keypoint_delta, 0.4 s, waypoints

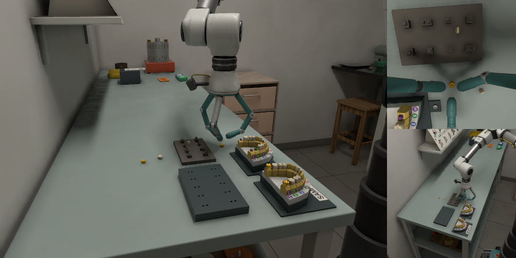R 73 306 676, 0 100 0, 35 0 94, 20, tips 0 -17 168, 14 8 168, -14 8 168. Base. Camera 311, 0 36 93, 100 1 0

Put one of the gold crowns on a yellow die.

R500523500498501496502501504t500500500i499500500m500500500 B500500500
